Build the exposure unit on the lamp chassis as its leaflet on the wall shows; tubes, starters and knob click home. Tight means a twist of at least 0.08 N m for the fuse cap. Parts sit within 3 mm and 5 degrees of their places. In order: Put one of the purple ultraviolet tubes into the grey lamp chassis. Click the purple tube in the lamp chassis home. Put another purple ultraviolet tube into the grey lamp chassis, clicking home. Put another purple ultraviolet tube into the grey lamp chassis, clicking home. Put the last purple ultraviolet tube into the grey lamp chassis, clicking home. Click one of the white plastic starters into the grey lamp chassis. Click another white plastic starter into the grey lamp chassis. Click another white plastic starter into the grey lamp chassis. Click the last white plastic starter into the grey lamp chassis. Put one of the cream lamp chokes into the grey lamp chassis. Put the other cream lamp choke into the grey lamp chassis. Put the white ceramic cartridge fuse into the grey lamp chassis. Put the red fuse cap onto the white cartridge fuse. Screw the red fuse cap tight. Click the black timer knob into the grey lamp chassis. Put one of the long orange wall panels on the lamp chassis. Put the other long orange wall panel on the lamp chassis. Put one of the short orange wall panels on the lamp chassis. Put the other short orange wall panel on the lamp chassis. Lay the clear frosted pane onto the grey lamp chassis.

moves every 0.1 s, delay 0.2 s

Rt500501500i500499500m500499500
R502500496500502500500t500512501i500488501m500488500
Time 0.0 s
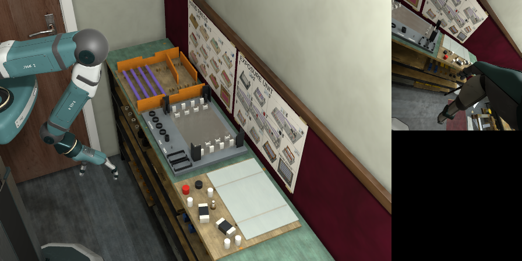C543 R420796518500600500600500497096t515488623i521606624m504606625e433666514

R505501489500504500500t500512501i500486501
R509502478500508500500t500514501i500487500m500488500
R512503465500513500500t500512500i500488500m500488500
R514503455500516500500t500512500i500488500m500488500
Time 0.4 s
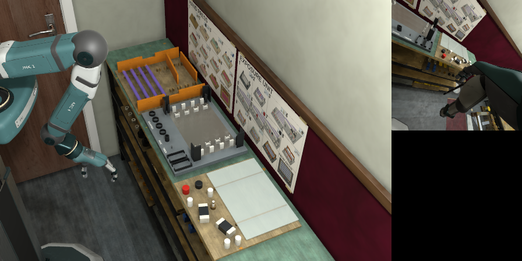C543 R421797515500600500600500492080t515499624i521593625m504595625e433666511

R513503448500518500500t500512500i500488500m500488500
R509503445500518500500t500511500i500488500m500488500
R505502444499517500500t500510500i500488500m500488500
R501501443499517500500t500509500i500495500m500488500
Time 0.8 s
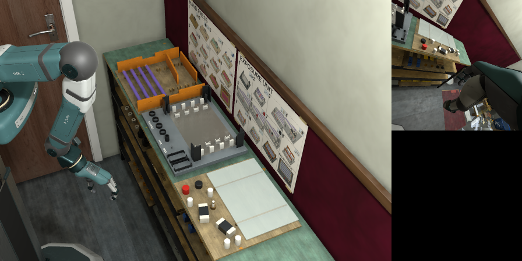C543 R427798496500600501595500469050t515514625i521577625m504580625e430663494

R497500443500517500500t500509500i500495500m500495500
R494499443500516500500t500503500i500496500m500495500
R490499444499516500500t500504500
R485499445499516500500t501508498i500495499m500496499
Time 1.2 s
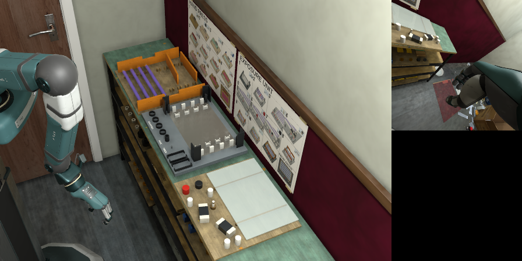C543 R427799473500600501584500446028t515525625i521568626m504568626e421661476

R482498446499515500500t500502500i500499500m500499500
R479497447499515500500i500501500
R476496448500515501500m500501500
R473496450500515501500
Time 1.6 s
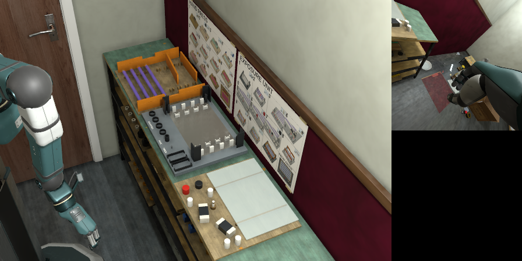C543 R422798451501600500570500429020t515530624i521564625m504565625e409658461

R469496452499514500500
R466495453499514500500
R464494455500514500500
R462494458500513501500
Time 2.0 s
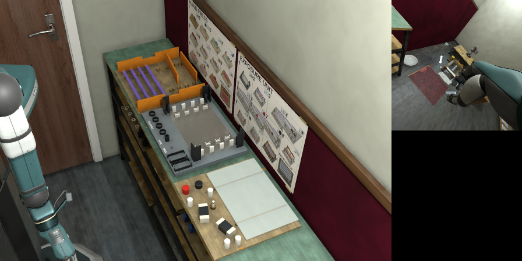C543 R411797430500600500553500415023t515528625i521566625m504566625e395656451

R459494460499513501500
R457494463499513500500
R455494465499513500500
R453493467500513500500
